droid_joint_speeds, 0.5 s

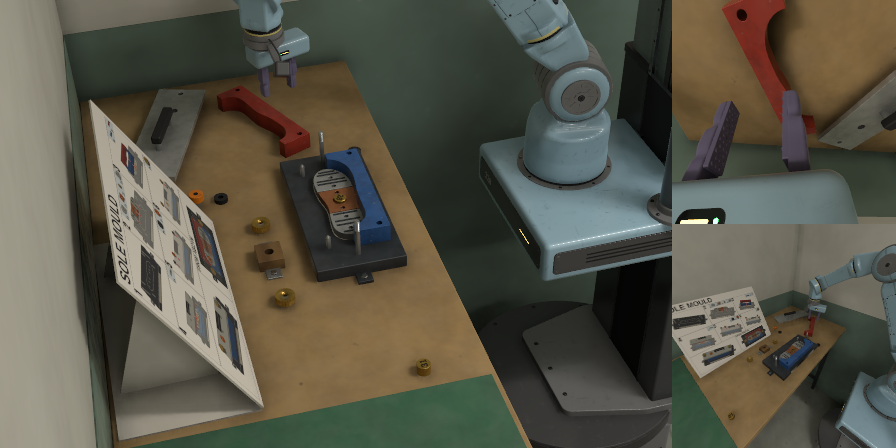R joints 9 28 -8 95 -14 66 34, 563 -132 108, 1 0 -100, 94 33 1, 41. Torso joints 454. Base. Camera 808 1521 1106, -16 -77 -62, -97 24 -4

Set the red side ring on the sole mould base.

[0.18, 0.24, 0.02, -0.14, 0.05, -0.11, -0.26, 0.43, 0.000, 0.000, 0.000, 0.000]
